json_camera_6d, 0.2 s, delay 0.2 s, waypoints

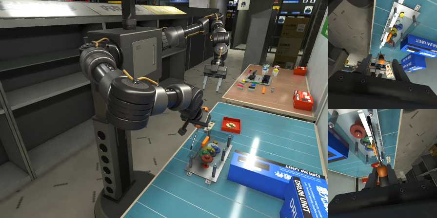R 157 71 876, 31 40 86, -87 -23 42, 25. L 237 -103 997, -30 93 -20, 90 21 -38, 58. Base. Camera 661, 2 -89 -45
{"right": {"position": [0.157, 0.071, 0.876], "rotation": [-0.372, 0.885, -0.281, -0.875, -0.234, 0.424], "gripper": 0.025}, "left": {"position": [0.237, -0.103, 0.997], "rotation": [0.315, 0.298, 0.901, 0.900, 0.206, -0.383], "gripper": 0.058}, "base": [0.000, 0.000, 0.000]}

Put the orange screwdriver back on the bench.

{"right": {"position": [0.137, 0.129, 0.782], "rotation": [-0.537, 0.760, -0.365, -0.789, -0.300, 0.536], "gripper": 0.000}, "left": {"position": [0.255, -0.124, 1.027], "rotation": [0.312, 0.303, 0.901, 0.900, 0.209, -0.382], "gripper": 0.058}, "base": [0.000, 0.000, 0.000]}
